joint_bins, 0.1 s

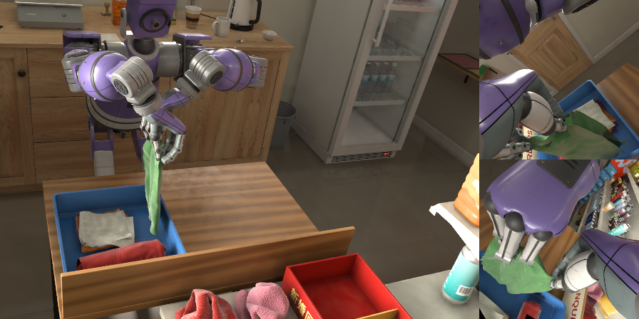R joints 138 11 -76 30 110 -95 -66, 647 -80 281, 9 -11 -99, 1 99 -11, 0, tips 15 40 125, 19 53 126, 4 49 126, -13 47 122. L joints 138 18 -82 72 119 -67 -37, 557 -77 282, 11 -10 -99, 1 99 -10, 0, tips 12 -37 125, 17 -50 125, 4 -52 126, -12 -47 122. Torso joints 335. Base. Camera 1634 -404 927, -75 41 -52, 39 91 16

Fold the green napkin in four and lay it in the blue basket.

129 131 118 133 138 133 128 0 128 128 128 128 128 128 128 128 128 128 128 128 127 128 128 129 127 129 128 0 128 128 128 128 128 128 128 128 128 128 128 128 128 128 128 128
